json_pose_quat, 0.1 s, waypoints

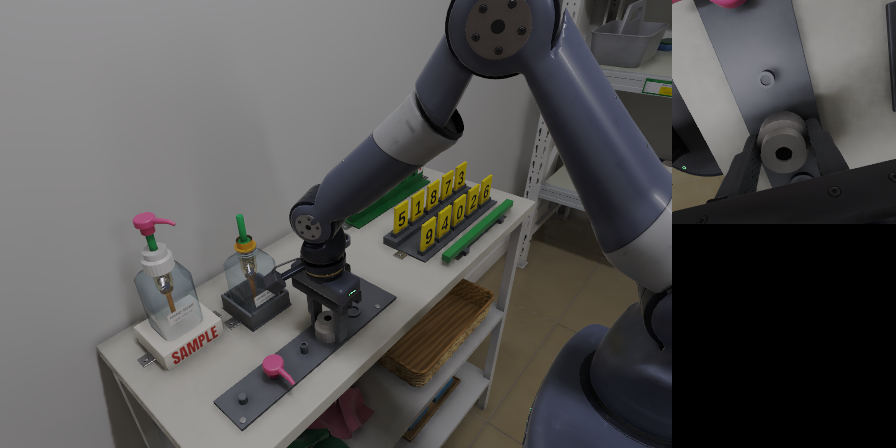R 502 119 842, 0 -1 -100, 100 -8 0, 45. Base. Camera 127 532 1400, 54 -65 -54, -78 -62 -4
{"arm": {"position": [0.502, 0.119, 0.842], "rotation": [0.001, 0.733, 0.680, -0.002], "gripper": 0.045}, "base": [0.000, 0.000, 0.000]}

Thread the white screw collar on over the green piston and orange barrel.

{"arm": {"position": [0.502, 0.119, 0.846], "rotation": [0.001, 0.735, 0.678, -0.001], "gripper": 0.042}}
